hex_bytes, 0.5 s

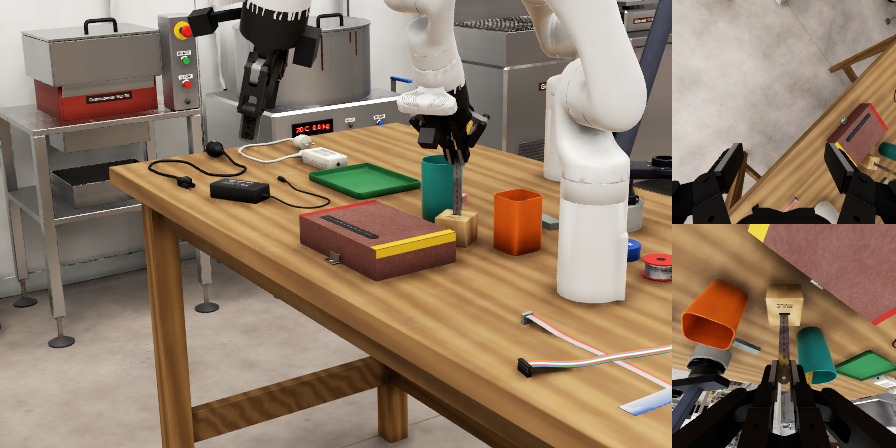R 183 377 1618, 23 86 45, -90 0 45, 12. L -98 231 1205, -21 94 28, 18 -25 95, 85. Camera 533, -1 29 96, 100 3 0

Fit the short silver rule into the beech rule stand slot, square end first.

81F7FE82C800800800FFF800800800800800800000
